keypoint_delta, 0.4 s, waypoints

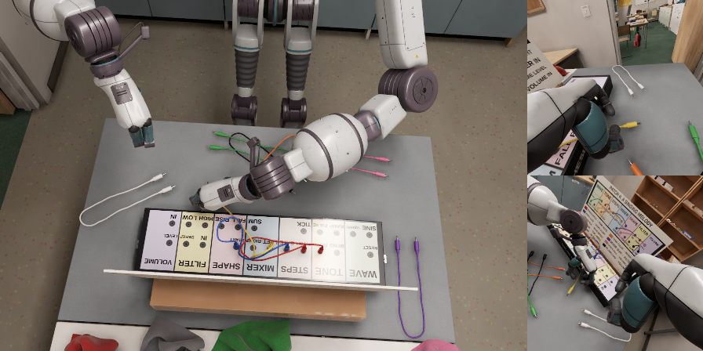R -255 920 544, -1 100 0, 39 0 -92, 6, tips 24 39 134, 26 78 135, 9 54 93. L -104 1149 485, -16 94 31, 91 2 42, 12, tips 24 -36 133, 26 -81 136, 9 -55 93. Base. Camera 1194, 2 90 43, 100 -3 0

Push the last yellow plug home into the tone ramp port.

R500500500499500505503500496t500499500i500500500m500500500 L488540530502501500494500496t500500500i500500500m500501499 B500500500
